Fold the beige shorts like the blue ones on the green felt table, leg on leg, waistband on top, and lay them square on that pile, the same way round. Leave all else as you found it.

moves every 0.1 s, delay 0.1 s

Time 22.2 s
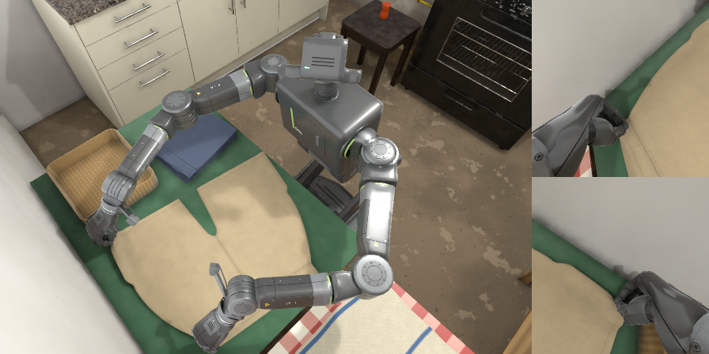C558 R377759363500600500421500438000t514552620i519557625m503557625r488552622l472554609e430708451 L459759296500600500582500558000t514452623i523448626m504450625r488449622l472447609e558711320

Lt500503500i500501500m499499501
Lt500502500i500501500
hold
R500500501
Lt500502500i500501500m500498501
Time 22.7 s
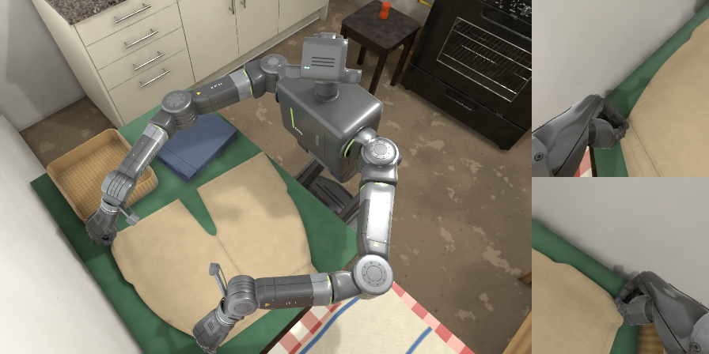C558 R377758363500600500421500438000t514552620i519557625m503557625r488552622l472554609e430708451 L459759296500600500582500558000t513454622i523449626m503451625r488449622l472447609e558711320

hold
R501499501
Lt500500499m500499500
Lt500501500i500498501m499499500
Lt500505501i501495502m499497500r500497500l500497500
L501499502t500509501i501492501m500493500r500494500l500494500
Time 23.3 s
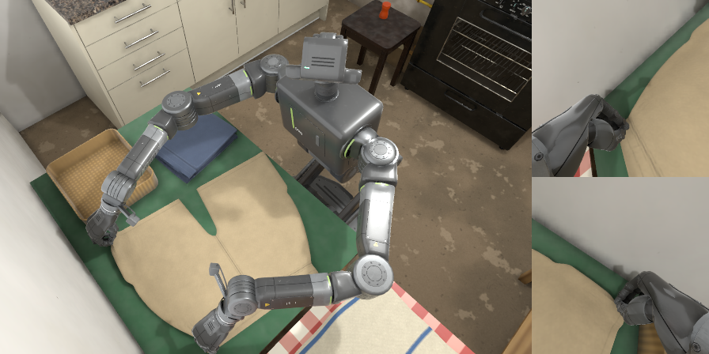C558 R377759363500600500421500438000t514552620i519557625m503557625r488552622l472554609e430708450 L459759296500600500582500558000t513457622i523448626m502448626r488448622l472446609e558711320

L501500502t500512501i500491500m501492500r500493500l500494500
Lt501506501i499494500m501495500r500496500l500495500
L501500502t501508501i499492499m501493500r500492500l500493500
L502501502499500501500t501504501m501496500r500495500
L502501502t501507501i499492500m500493500r500492500l500492500
